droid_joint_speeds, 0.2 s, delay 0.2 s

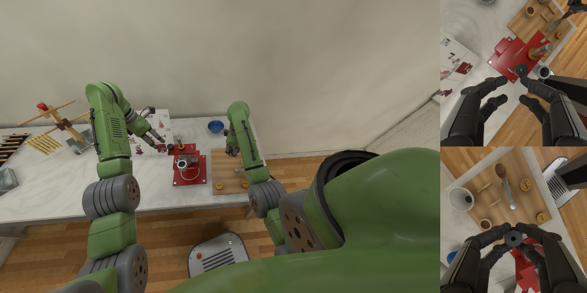R joints 5 -23 86 51 64 -152 -76, 474 -231 227, -1 0 -100, -71 70 0, 6, tips 19 -11 146, 18 11 146, -18 9 146, -18 -9 146. L joints -2 19 69 28 124 165 141, 580 101 324, -7 -30 -95, -90 -39 19, 21, tips 18 19 147, 18 -18 146, -18 -18 146, -18 18 146. Torso joints 801. Base. Camera 104 -26 839, 56 -20 -81, -34 -94 0

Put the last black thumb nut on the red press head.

[-0.45, 0.63, 0.07, -0.67, 0.11, -0.15, 0.04, 1.00, 0.000, 0.000, 0.000, 0.000, 0.000, 0.000, 0.000, 0.000, 0.000, 0.000, 0.000, 0.000, 0.01, 0.01, -0.02, 0.02, 0.03, 0.01, 0.00, 0.83, 0.000, 0.000, 0.000, 0.000, 0.000, 0.000, 0.000, 0.000, 0.000, 0.000, 0.000, 0.000, -0.002, 0.000, 0.000, 0.00]
